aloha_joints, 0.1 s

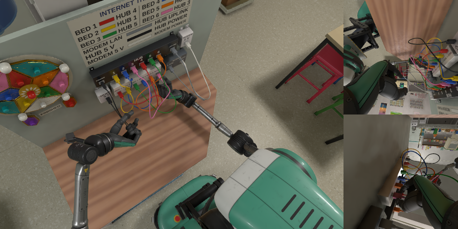R joints 45 9 -21 60 -20 56 -77, 687 -73 216, 57 5 82, -5 100 -3, 2, tips 15 36 123, 16 60 125, 7 45 63, -10 43 56, -22 41 51. L joints 100 67 -60 101 -49 77 -8, 514 158 383, 48 -88 -6, 40 16 90, 17, tips 15 -24 125, 16 -69 126, 6 -43 74, -10 -40 66, -21 -39 60. Torso joints 193. Base. Camera 238 261 1099, 28 -29 -92, -55 -83 9
[1.743, 1.177, -1.056, 1.770, -0.848, 1.341, -0.135, 0.17, 0.015, -0.024, 0.125, 0.016, -0.069, 0.126, 0.006, -0.043, 0.074, -0.010, -0.040, 0.066, -0.021, -0.039, 0.060, 0.780, 0.154, -0.375, 1.039, -0.358, 0.979, -1.337, 0.02, 0.015, 0.036, 0.123, 0.016, 0.060, 0.125, 0.007, 0.045, 0.063, -0.010, 0.043, 0.056, -0.022, 0.041, 0.051, 0.193, 0.000, 0.000, 0.000]

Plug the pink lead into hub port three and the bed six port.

[1.743, 1.175, -1.056, 1.768, -0.849, 1.342, -0.135, 0.17, 0.015, -0.024, 0.125, 0.015, -0.069, 0.126, 0.006, -0.043, 0.075, -0.010, -0.040, 0.066, -0.021, -0.039, 0.060, 0.791, 0.150, -0.375, 1.021, -0.358, 0.982, -1.338, 0.00, 0.021, 0.062, 0.112, 0.021, 0.032, 0.112, 0.007, 0.045, 0.062, -0.010, 0.043, 0.056, -0.021, 0.041, 0.052, 0.193, 0.000, 0.000, 0.000]
